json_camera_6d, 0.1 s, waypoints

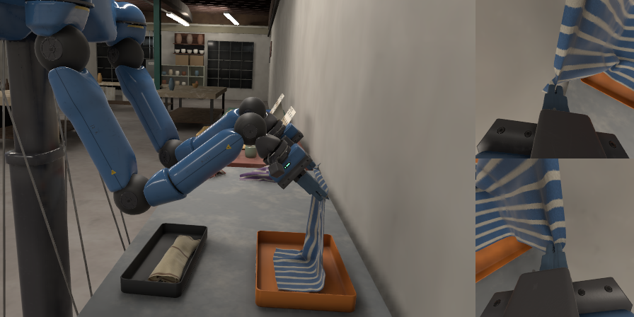R 192 82 962, 73 67 12, 68 -71 -20, 3. L 204 17 1157, 73 67 11, -68 71 20, 2. Base. Camera 1342, 4 -97 -22
{"right": {"position": [0.192, 0.082, 0.962], "rotation": [0.048, -0.222, 0.974, 0.678, -0.708, -0.195], "gripper": 0.003}, "left": {"position": [0.204, 0.017, 1.157], "rotation": [-0.061, 0.224, -0.973, -0.676, 0.707, 0.205], "gripper": 0.002}, "base": [0.000, 0.000, 0.000]}

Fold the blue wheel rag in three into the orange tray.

{"right": {"position": [0.186, 0.088, 0.963], "rotation": [0.050, -0.220, 0.974, 0.660, -0.725, -0.197], "gripper": 0.006}, "left": {"position": [0.198, 0.023, 1.159], "rotation": [-0.054, 0.222, -0.974, -0.659, 0.724, 0.202], "gripper": 0.000}, "base": [0.000, 0.000, 0.000]}
